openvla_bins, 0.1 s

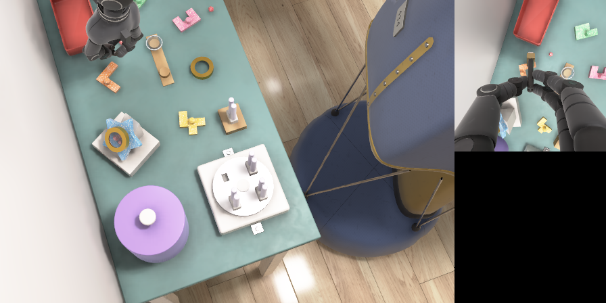R -250 -222 1202, -22 23 95, 77 -56 31, 3, tips 0 -13 176, 15 13 178, -15 13 177. Camera 1202, 0 -31 -95

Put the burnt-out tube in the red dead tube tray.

115 116 134 139 122 127 0 128 128 128 128 128 128 128 128 128
